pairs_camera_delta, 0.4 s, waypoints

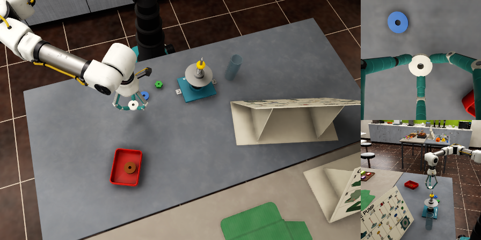R -181 -58 985, -4 37 93, 4 93 -37, 32, tips 0 -22 198, 19 11 199, -19 11 199. Base. Camera 1791, 4 -37 -93

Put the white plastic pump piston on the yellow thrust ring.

position x=+26 y=-52 z=-100 rotation rx=+0.1 ry=-0.2 rz=+0.1 grip=-14 thumb thumb_x=+0 thumb_y=+13 thumb_z=-3 index index_x=-15 index_y=-10 index_z=-5 middle middle_x=+15 middle_y=-10 middle_z=-5 | base forward=+0 left=+0 turn_left=+0.0
